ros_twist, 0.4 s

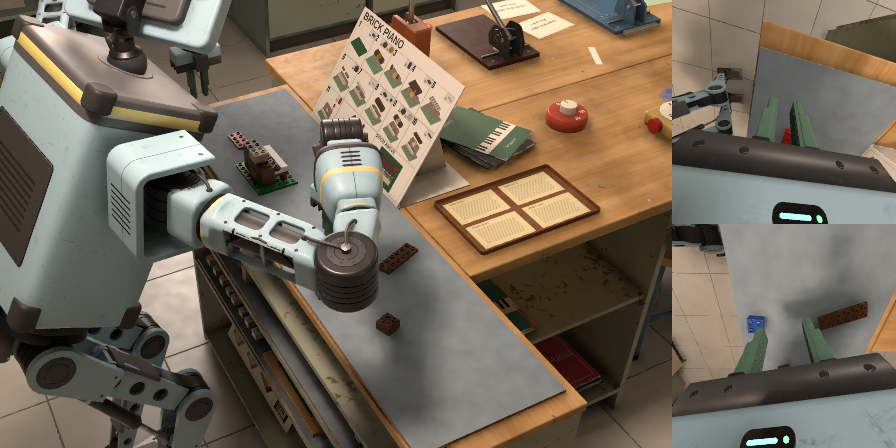R 372 -311 919, 0 0 -100, 100 9 0, 46. L 429 333 895, 0 0 -100, 99 -13 0, 18. Base. Camera -414 -1357 1993, 46 62 -63, 80 -60 0

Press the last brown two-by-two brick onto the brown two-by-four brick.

right_twist: {linear: {x: -0.029, y: -0.228, z: -0.025}, angular: {x: -0.01, y: -0.01, z: 0.13}}
right_gripper: {position: 0.046}
left_twist: {linear: {x: 0.000, y: 0.000, z: 0.000}, angular: {x: 0.00, y: 0.00, z: 0.00}}
left_gripper: {position: 0.018}
cmd_vel: {linear: {x: 0.000, y: 0.000}, angular: {z: 0.000}}
